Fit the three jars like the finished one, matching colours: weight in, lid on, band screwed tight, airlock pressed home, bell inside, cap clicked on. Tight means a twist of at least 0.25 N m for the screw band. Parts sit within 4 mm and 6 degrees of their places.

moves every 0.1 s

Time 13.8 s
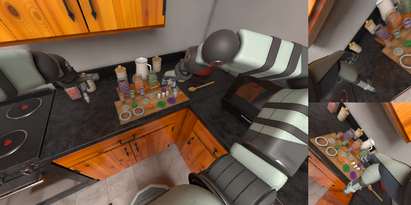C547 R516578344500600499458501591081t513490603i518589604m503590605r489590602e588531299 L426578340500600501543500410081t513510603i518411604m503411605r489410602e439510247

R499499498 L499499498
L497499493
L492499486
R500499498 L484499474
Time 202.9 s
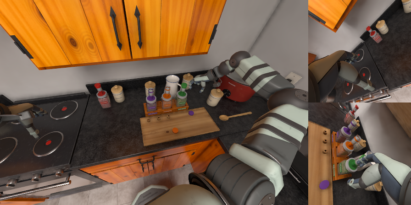C547 R566610381500600500418500558051t513508604i520572605m506571605r492534555e600558304 L402578301501600500543500410081t513510603i518411604m503411605r489410602e405514211

R505513492501482500500
R505514493500481500500
R504514494500481500500
R504514494500482500500
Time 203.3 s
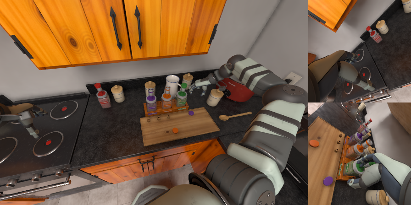C547 R568616378500600500405500532051t513508604i520572605m506571605r492534555e596557307 L402578301501600500543500410081t513510603i518411604m503411605r489410602e405514211

R503514494500482500500
R502515494500482500500
R503517494500484500500
R503521495500487500500
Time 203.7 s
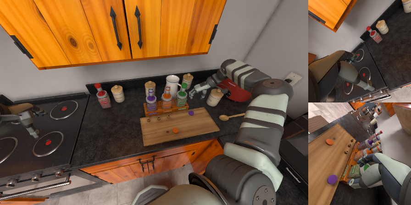C547 R570622376500600500400500509051t513508604i520572605m506571605r492534555e590556313 L402578301501600500543500410081t513510603i518411604m503411605r489410602e405514211

R502534496
R501545497501498500500
R501550497
R501548498
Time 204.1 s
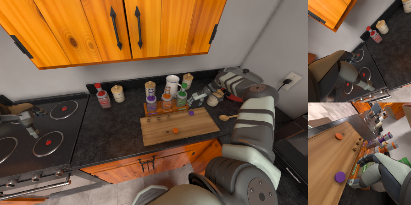C547 R571642375500600500400500499051t513508604i520572605m506571605r492534555e590565316 L402578301501600500543500410081t513510603i518411604m503411605r489410602e405514211

R500537499
R499523499
R499510499
hold
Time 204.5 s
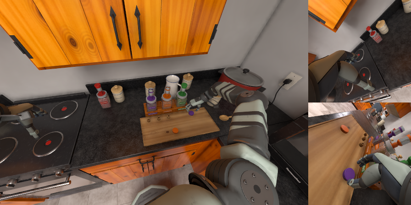C547 R571654375500600500400500499051t513508604i520572605m506571605r492534555e589571317 L402578301501600500543500410081t513510603i518411604m503411605r489410602e405514211

hold
hold
hold
hold
R500507498t500504500i500496500m500496500
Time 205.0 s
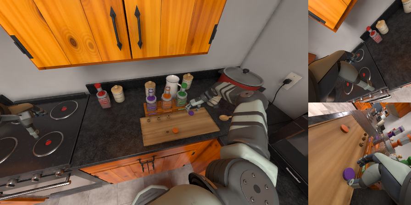C547 R571654375500600500400500499051t513508604i520572605m506571605r492534555e589572317 L402578301501600500543500410081t513510603i518411604m503411605r489410602e405514211

R501515498t500506500i500495500m500495500
R501515499i500495500m500495500
R500511499t499505500i500495500m500495500
R500507499t499504500i500495500m500495500
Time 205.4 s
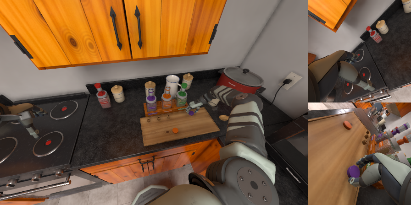C547 R571660375500600500400500499040t513513604i520566605m506566605r492534555e587576318 L402578301501600500543500410081t513510603i518411604m503411605r489410602e405514211

R500503499t500504500i500495500m500495500
R499501498t500504500i500495500m500495500
Rt500499500i500495500m499500500
Rt500504500i500499500m500499500
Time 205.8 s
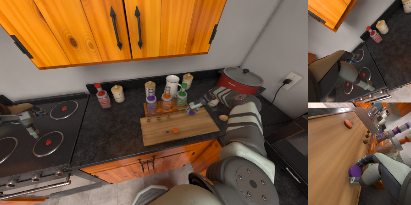C547 R571662375499600500400500499035t512514605i520562605m505562606r492534555e587577318 L402578301501600500543500410081t513510603i518411604m503411605r489410602e406514211

Rt501509499i500498500m500497499r500500498
R500498499m500496499
R499491498t501507499m500497499r500500497
R497483498500501500500t501507499i499497499m500496499e502492498
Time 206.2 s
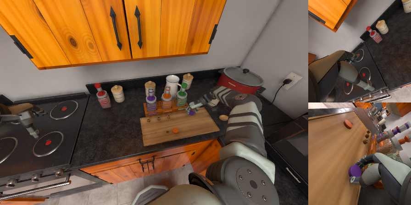C547 R571660375500600500400500499034t513516605i520562606m505563605r492534553e587576318 L402578301501600500543500410081t513510603i518411604m503411605r489410602e405514211

R489476497500504500500r500500498e507488495
R480472496500507500500t500507499r500500498
R476473495500512499500t500508499r500500498
R474477495500516500500r500500498
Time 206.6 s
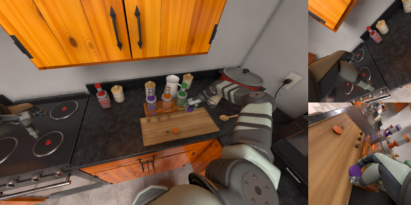C547 R564650374500600500401500511034t513516605i520562605m505563605r492534551e593570313 L402578301501600500543500410081t513510603i518411604m503411605r489410602e406514211

R474478495500517500500i500496499r500500498
R474478495500517500500t500509498m500495498r500501498
R473478495500517500500t500510498i500495499
R473479495500518500500r500501498
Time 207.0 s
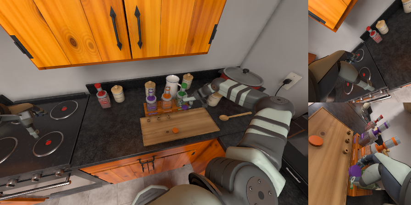C547 R554642373500600500406500533034t513516604i520562605m505562605r492534549e600569306 L402578301501600500543500410081t513510603i518411604m503411605r489410602e405514211

R473479496500518501500m500495499
R474479495500517501500t501510498r500501499
R473478495500517500500
R474479495500518500500
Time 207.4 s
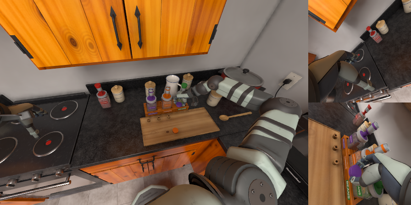C547 R542633372500600500418500558033t512516604i520562605m505562605r492536547e601568305 L402578301501600500543500410081t513510603i518411604m503411605r489410602e405514211

R473479495500518500500
R473479495500517500500
R473479495500517500500
R474479495500518500500
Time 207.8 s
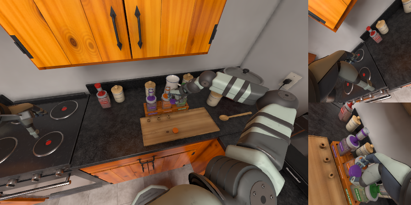C547 R529623370500600501439499579033t513516604i520562605m505562605r492536547e597562309 L402578301501600500543500410081t513510603i518411604m503411605r489410602e406514211

R473479495499518500500
R473479495499518500500e472480517
R474479495500518500500
R473479495500518500500
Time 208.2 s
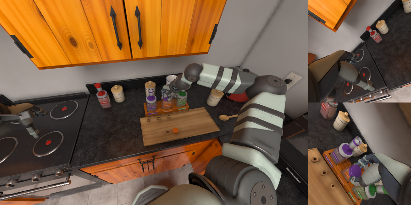C547 R517613369500600500463500593033t513516604i520562605m505562605r492536547e585553316 L402578301501600500543500410081t513510603i518411604m503411605r489410602e406514211

R473479496500517500500
R473480498500517501500e456469507
R471481505500514501500e453467502
R470484513500509500500e454476502
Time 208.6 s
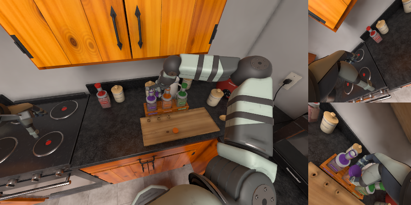C547 R505605370500600500487500599033t513516604i520562605m505562605r492536547e566539319 L402578301501600500543500410081t513510603i518411604m503411605r489410602e406514211

R473492525500504500500
R478499534
R488504531
R496504521500500500500
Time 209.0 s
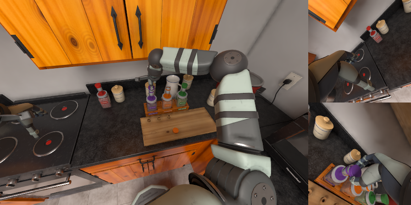C547 R496604382500600500490500600033t513516604i520562605m505562605r492536547e552538322 L402578301501600500543500410081t513510603i518411604m503411605r489410602e406514211

R500502508
hold
R501498498
hold
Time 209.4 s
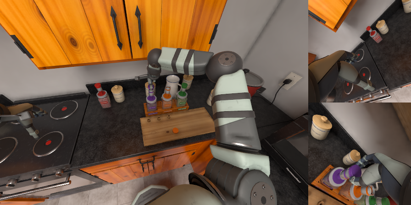C547 R495604385500600500491500600033t513516604i520562605m505562605r492536547e550539322 L402578301501600501543500410081t513510603i518411604m503411605r489410602e406514211

R500500499501500500500
R500504499505500501500
R501507497508500501500
R502507496508500501500
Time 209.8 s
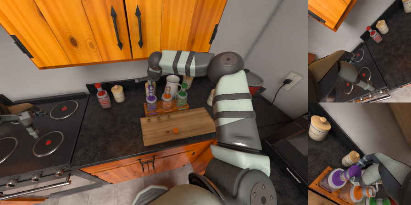C547 R495606385500600506490494599033t513516604i520562605m505562605r492536547e552540322 L402578301501600500543500410081t513510603i518411604m503411605r489410602e406514211

R501506497507500501500
R501505499
R500503502
R500503503497500500500
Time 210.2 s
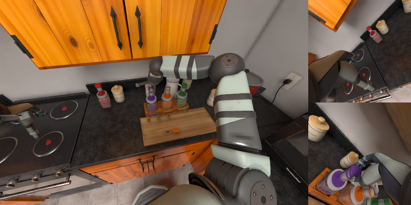C547 R495608385499599513491487599033t513516604i520562605m505562605r492536547e553541323 L402578301501600501543500410081t513510603i518411604m503411605r489410602e406514211

R500503501493500499500
R500503500492500499500
R500503499492500500500
hold
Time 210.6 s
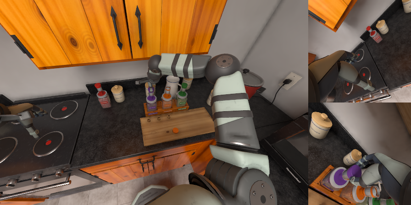C547 R495610385500600503491497600033t513516604i520562605m505562605r492536547e551542323 L402578301501600501543500410081t513510603i518411604m503411605r489410602e406514211

R500500499499500500500
hold
hold
Rt501508499i499497500m500496499
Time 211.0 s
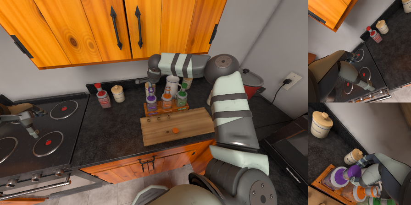C547 R495610385500600500491500600033t513516604i520562605m505562605r492536547e550542324 L402578301501600500543500410081t513510603i518411604m503411605r489410602e406514211

Rt500503500i500499500m500499500
Rt500499500i500501500m500501500
hold
Rt500499500i500501500m500501500
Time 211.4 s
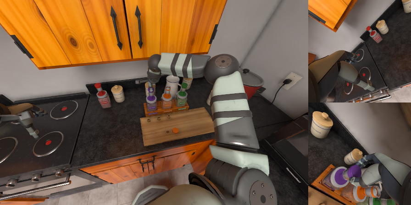C547 R495610385500600500491500600036t512514604i520563605m505563605r492536547e550542323 L402578301501600500543500410081t513510603i518411604m503411605r489410602e406514211

Ri500501500m500501500
Rt500497500i500503500m500503500
Ri500503500m500503500
R501499499m500503500r500500501
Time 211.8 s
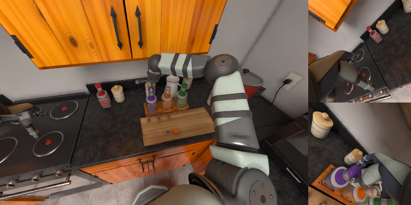C547 R495610385500600500491500600041t512512604i520565605m505566605r492536547e550542323 L402578301501600500543500410081t513510603i518411604m503411605r489410602e406514211

Ri500502500r500499504
R501498499
R501491498t501497500i500504500m500503500r500499505
R502482497m500503500r500499504
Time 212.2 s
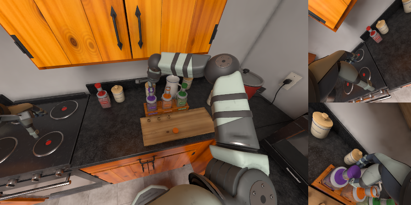C547 R495609385500600500491500600044t512511604i520567605m505568605r492535551e550541323 L402578301501600500543500410081t513510603i518411604m503411605r489410602e406514211

R507471492i500503500r500499504
R514468484t500499500i500501500m500501500e515488491
R523487475500499500500t500498500i500502500m500502500
R529511468r500500501
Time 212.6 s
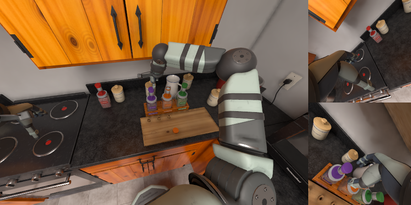C547 R501599379500600500490500599049t513508604i520570605m505570605r492534555e559536319 L402578301501600501543500410081t513510603i518411604m503411605r489410602e406514211

R532525467
R530529469
R529530468500499499500
R528530468
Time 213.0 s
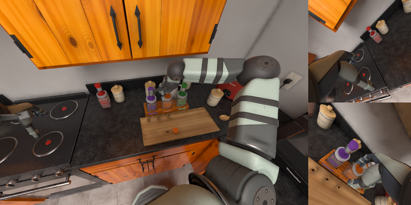C547 R513611365500600500489500599052t513507604i520571605m505572605r492534555e574541317 L402578301501600500543500410081t513510603i518411604m503411605r489410602e406514211

R528530467
R529530467500499500500e530524494
R529530468
R528531469
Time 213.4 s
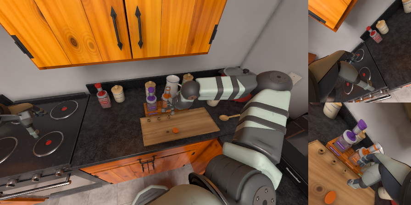C547 R526625351500600501488499599052t513507604i520571605m505572605r492534555e588551313 L402578301501600501543500410081t513510603i518411604m503411605r489410602e406514211

R526535472
R521540476
R514544482500499500500
R509544488
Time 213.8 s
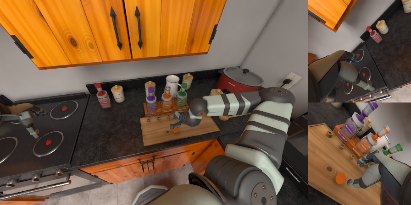C547 R535643340500600500487500599052t513507604i520571605m505572605r492534555e596563310 L402578301501600501543500410081t513510603i518411604m503411605r489410602e405514211

R506534494
R502521498
R500511499
hold
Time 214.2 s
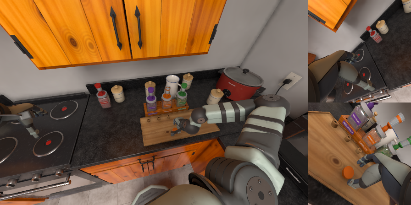C547 R537654339500600500487500599052t513507604i520571605m505572605r492534555e598569309 L402578301501600500543500410081t513510603i518411604m503411605r489410602e405514211

hold
hold
hold
R498507499t500503500i500498500m500498500
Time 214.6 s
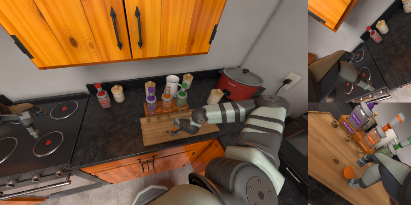C547 R536654339500600501487499599052t513507604i520571605m505572605r492534555e598569309 L402578301501600500543500410081t513510603i518411604m503411605r489410602e406514211

R496516499t500506500i500494500m500495500
R496517500m500495500
R498513499t500505500i500495500m500495500
R500508499t500504500i500495500m500495500
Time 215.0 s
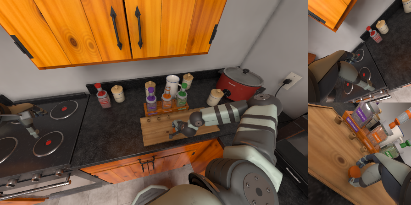C547 R536661339500600500487500599040t513513604i520565605m505566605r492534555e596571311 L402578301501600500543500410081t513510603i518411604m503411605r489410602e406514211

R500504498t500504500i500495500m500495500
Rt500504500i500495500m500495500
Rt500499500i500496500m500497500
Rt500502500i499500500m500499500
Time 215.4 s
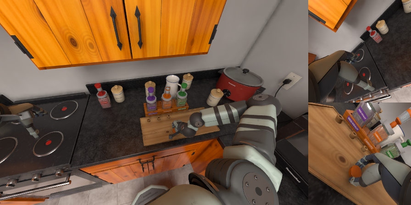C547 R535662339500600501487500599036t513513605i520561605m505562606r492534555e595571312 L402578301501600501543500410081t513510603i518411604m503411605r489410602e406514211

Rt500507499i499499500m500498499r500500499
R500498500t501513498i499497499m500496498r500500497
R501491500i500496499m500495498
R500482500t501512498i500494499m500493498
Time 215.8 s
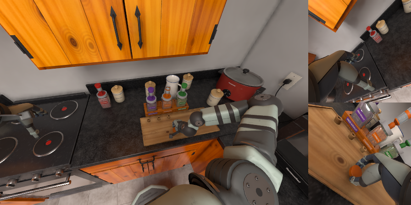C547 R535659339500600500487500599033t513516604i520562605m505563605r492534553e596571311 L402578301501600500543500410081t513510603i518411604m503411605r489410602e406514211

R498469504t500511498r500500498e500489499
R497458510r500500498
R496454517r500500498
R495455523
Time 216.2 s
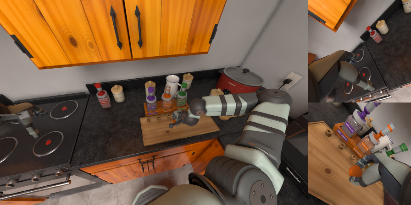C547 R534643344500600501487499599033t513516604i520561605m506562605r492534551e596564310 L402578301501600500543500410081t513510603i518411604m503411605r489410602e406514211

R494456526r500500498
R493456526500499500500
R493456526
R493456526r500501498
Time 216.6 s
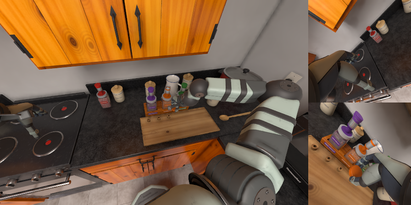C547 R531622358500600500486500599033t513516604i520561605m506562605r492534549e594555310 L402578301501600500543500410081t513510603i518411604m503411605r489410602e406514211

R493457526500499499500
R493458528e486483505
R491465533
R490473539t501511498r500501499
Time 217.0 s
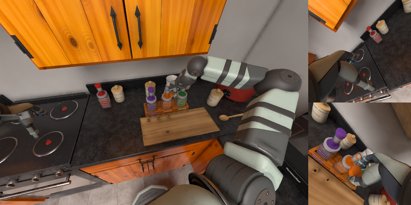C547 R528607370500600500486500599033t513516604i520561605m506562605r492535548e587547312 L402578301501600501543500410081t513510603i518411604m503411605r489410602e406514211

R489485543500499500500
R489495542
R492501533
R495503521
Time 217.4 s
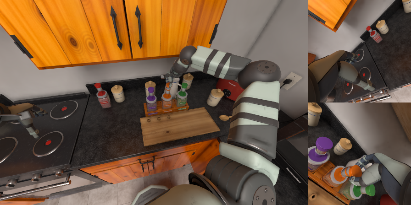C547 R524604389501600499485501599033t513516604i520561605m506562605r492536547e576544317 L402578301501600500543500410081t513510603i518411604m503411605r489410602e406514211

R498502508501500501500
hold
R501499498
hold
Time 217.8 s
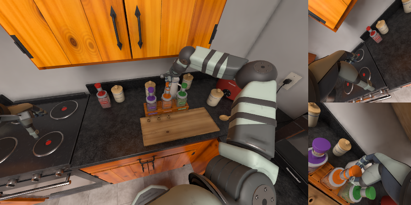C547 R523604390500600500484500599033t513516604i520561605m506562605r492536547e574544318 L402578301501600501543500410081t513510603i518411604m503411605r489410602e406514211

R500500499501500500500
R499504498504500501500
R500507497508500502500
R501507496509500502500
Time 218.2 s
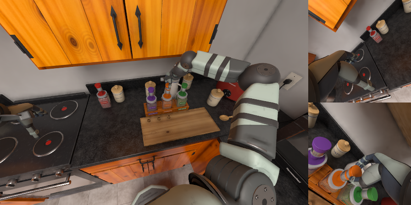C547 R523607390498600508484492598033t513516604i520561605m506562605r492536547e577546317 L402578301501600500543500410081t513510603i518411604m503411605r489410602e406514211

R501506496507500502500
R500504499504500501500
R499503502
R499503502496500499500
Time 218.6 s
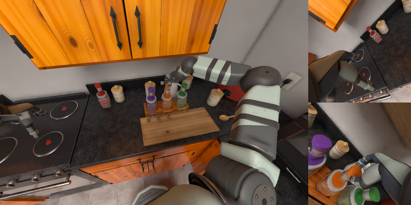C547 R523609391497599512484487598033t513516604i520561605m506562605r492536547e580548317 L402578301501600501543500410081t513510603i518411604m503411605r489410602e406514211

R499503501492500499500
R499502500492500499500
R500503499493500498500
Rt501512498m499495499
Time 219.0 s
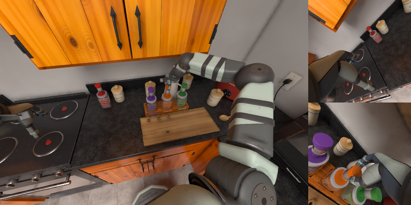C547 R523610391499600501484499599033t513516604i520561605m505562605r492536547e575547319 L402578301501600500543500410081t513510603i518411604m503411605r489410602e406514211

hold
R500499498499500500500
hold
hold
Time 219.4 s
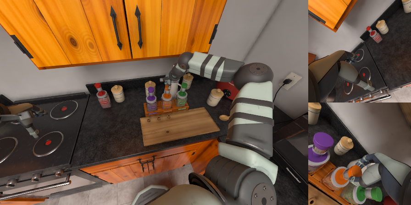C547 R523610391500600500484500599033t513516604i520561605m505562605r492536547e574546319 L402578301501600500543500410081t513510603i518411604m503411605r489410602e406514211

R500499499
Rt501508499i499496499m500496499
Rt500503500i500499500m500498500
Rt500499500i500501500m500501500
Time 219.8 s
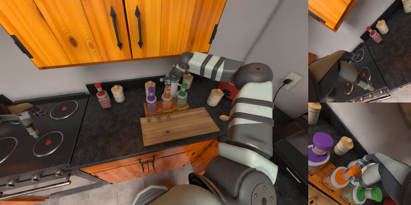C547 R523610391500600500484500599034t513515604i520562605m505563605r492536547e574546319 L402578301501600500543500410081t513510603i518411604m503411605r489410602e406514211

hold
Rt500499500i500501500m500501500
Ri500501500m500501500
Rt500497500i500503500m500503500
Rt500497500i500503500m500504500
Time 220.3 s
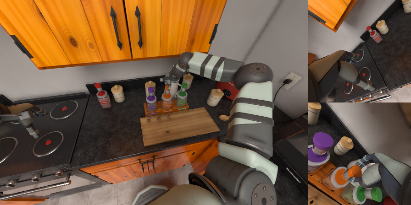C547 R523610391500600500484500599038t513513605i520563605m505565605r492536547e574546319 L402578301501600500543500410081t513510603i518411604m503411605r489410602e406514211

Ri500504500m500503500r500499502
Rt500499500r500499504
R500498499r500499505
R500495498r500499505
